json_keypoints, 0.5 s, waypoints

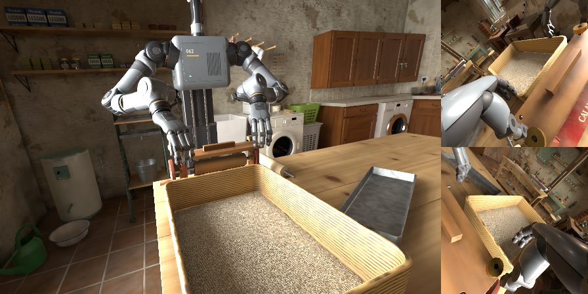R 554 -224 978, -1 -2 -100, 93 36 -1, 72, tips 16 2 123, 28 91 124, 6 91 124, -17 91 121. L 520 62 976, -1 0 -100, -94 34 1, 68, tips 18 -7 124, 28 -91 125, 6 -91 125, -17 -91 121. Base. Camera 1149 -295 1163, -91 31 -28, 34 94 -6
{"right": {"points": [554.4, -221.5, 1098.3, 510.6, -240.3, 979.0, 596.5, -207.4, 977.7], "thumb": [16.4, 2.3, 123.1], "index": [27.6, 90.6, 124.5], "middle": [5.6, 91.1, 124.1], "ring": [-16.5, 90.7, 121.5]}, "left": {"points": [521.2, 62.2, 1096.5, 478.6, 77.1, 976.9, 561.3, 47.2, 976.0], "thumb": [17.8, -6.6, 123.8], "index": [27.6, -90.9, 125.0], "middle": [5.6, -91.1, 124.8], "ring": [-16.5, -90.9, 121.4]}, "base": [0.0, 0.0, 0.000]}

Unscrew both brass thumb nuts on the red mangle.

{"right": {"points": [552.8, -221.0, 1098.8, 509.3, -239.7, 979.4, 595.0, -206.9, 978.3], "thumb": [16.7, 2.2, 123.1], "index": [27.5, 91.0, 124.5], "middle": [5.6, 91.5, 124.1], "ring": [-16.2, 90.9, 121.5]}, "left": {"points": [494.9, 37.6, 1096.6, 450.4, 53.4, 976.9, 537.5, 21.5, 976.2], "thumb": [17.0, -1.4, 123.6], "index": [28.0, -91.0, 125.0], "middle": [5.6, -91.1, 124.9], "ring": [-16.2, -91.1, 121.4]}, "base": [-0.2, 0.0, 0.003]}
